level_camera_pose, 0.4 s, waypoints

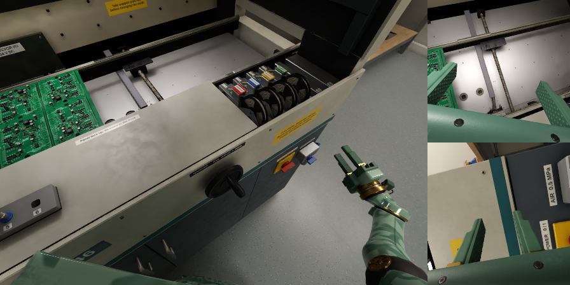R 430 578 376, -27 0 96, 0 100 1, 40. L -240 141 489, -6 81 59, 99 0 10, 110. Camera 1325, 0 81 59, 100 0 0
R607645344473500596500600501040 L440535372494581559599500510110

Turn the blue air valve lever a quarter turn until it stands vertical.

R607669344473500596500600501040
